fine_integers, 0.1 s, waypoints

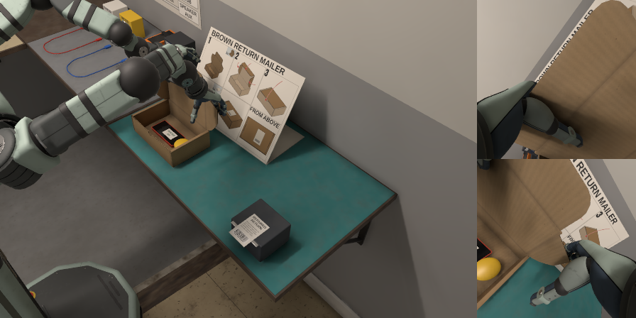R 604 -147 1032, -14 0 -99, 99 1 -14, 81, tips 13 -10 103, 18 89 104, 3 90 106, -11 90 102. L 669 39 1070, 36 0 -93, -93 0 -36, 81, tips 13 10 103, 17 -90 104, 3 -90 105, -11 -90 102. Base. Camera 20 -966 1868, 46 53 -72, 76 -65 1
60374,-14695,103154,-21429,-21548,1472,8060,1264,-1049,10311,1773,8929,10408,309,8974,10562,-1080,9017,10248,66884,3893,107039,-20284,20201,-3752,8060,1262,1044,10326,1722,-8956,10403,339,-9005,10539,-1053,-8993,10217,0,0,0

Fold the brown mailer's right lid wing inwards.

60383,-14698,103138,-21431,-21559,1448,8008,1277,-1045,10313,1768,8945,10402,303,8990,10559,-1074,9014,10251,66848,3927,106315,-20278,20214,-3757,8060,1260,1029,10332,1722,-8957,10423,408,-9049,10539,-1057,-9013,10209,16,-15,-3
